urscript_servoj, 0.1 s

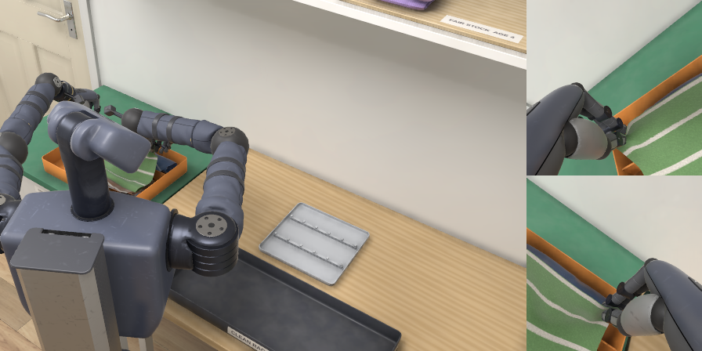R joints 92 3 -100 70 51 -77 101, 668 47 120, 15 9 -98, 92 -39 10, 0, tips 16 42 125, 22 50 126, 7 48 127, -12 47 121, -28 50 109. L joints 79 23 -57 28 84 -55 -36, 792 272 121, 12 -7 -99, -86 49 -14, 0, tips 16 -42 125, 23 -52 126, 7 -47 126, -13 -47 122, -28 -49 109. Torso joints 619. Camera -751 -356 1183, 78 3 -62, 8 -100 5
servoj([1.5987, 0.0439, -1.7445, 1.2269, 0.8851, -1.3474, 1.7657]) # right
rq_move(255) # right
set_thumb([0.016, 0.042, 0.125]) # right
set_index([0.022, 0.050, 0.126]) # right
set_middle([0.007, 0.048, 0.127]) # right
set_ring([-0.012, 0.047, 0.121]) # right
set_little([-0.028, 0.050, 0.109]) # right
servoj([1.3740, 0.4023, -0.9913, 0.4935, 1.4716, -0.9618, -0.6227]) # left
rq_move(255) # left
set_thumb([0.016, -0.042, 0.125]) # left
set_index([0.023, -0.052, 0.126]) # left
set_middle([0.007, -0.047, 0.126]) # left
set_ring([-0.013, -0.047, 0.122]) # left
set_little([-0.028, -0.049, 0.109]) # left
set_torso([0.619])

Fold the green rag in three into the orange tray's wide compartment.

servoj([1.5985, 0.0441, -1.7449, 1.2349, 0.8827, -1.3525, 1.7731]) # right
set_thumb([0.019, 0.074, 0.108]) # right
set_index([0.019, 0.031, 0.117]) # right
set_middle([0.005, 0.038, 0.121]) # right
set_ring([-0.012, 0.048, 0.121]) # right
set_little([-0.028, 0.049, 0.109]) # right
servoj([1.3649, 0.4186, -0.9929, 0.5241, 1.4686, -0.9620, -0.6082]) # left
rq_move(254) # left
set_thumb([0.019, -0.076, 0.108]) # left
set_index([0.018, -0.030, 0.116]) # left
set_middle([0.005, -0.038, 0.120]) # left
set_little([-0.028, -0.050, 0.109]) # left
